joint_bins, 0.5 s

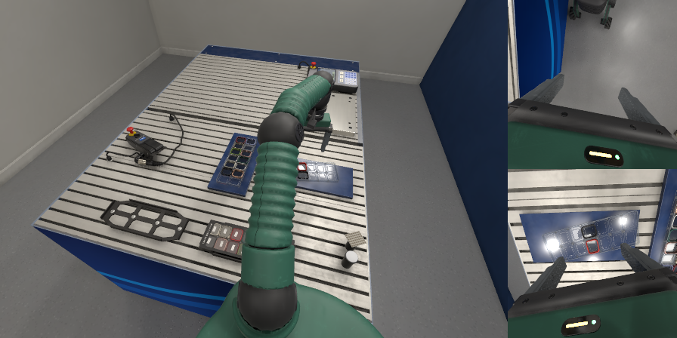R joints 77 54 -34 55 28 77 -27, 38 -772 154, 0 -1 -100, 98 21 -1, 110. L joints -10 50 0 22 0 109 10, 595 100 336, 0 0 -100, 0 100 0, 110. Torso joints 642. Base. Head -74 48. Camera 54 -80 777, 18 -64 -75, -96 -27 0

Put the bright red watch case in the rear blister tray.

done
